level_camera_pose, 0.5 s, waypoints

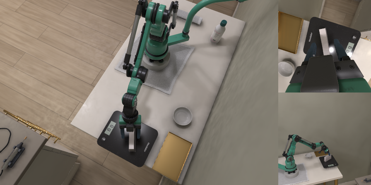R -35 759 140, -1 88 -47, -100 -1 0, 48. Camera 864, 0 92 38, 100 0 0
R491690285499588453400499500048

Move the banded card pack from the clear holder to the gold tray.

R492695285501588453400500499031
